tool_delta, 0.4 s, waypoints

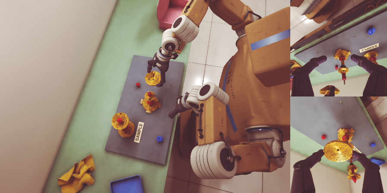R -22 816 428, -30 94 -17, 48 0 -88, 71, tips 0 -46 146, 0 41 147. L 77 858 295, -25 95 19, -61 0 -79, 60, tips 0 39 138, 0 -38 138. Base. Camera 1853, -7 92 38, 100 8 0

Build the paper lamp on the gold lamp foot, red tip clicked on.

R446542490498500495485t500510500i500486499 L501501500500500500499t500500500i500499500 B500500500
